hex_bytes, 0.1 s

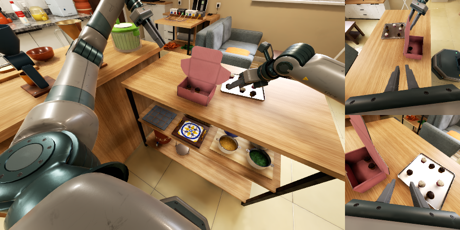R 314 358 522, -14 77 62, 98 0 22, 50. L -55 221 698, 60 79 -14, -23 0 -97, 20. Base. Camera 435, 0 74 68, 100 0 0

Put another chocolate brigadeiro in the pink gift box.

8A787187E88981376E9C5800800800800800800D78800800800
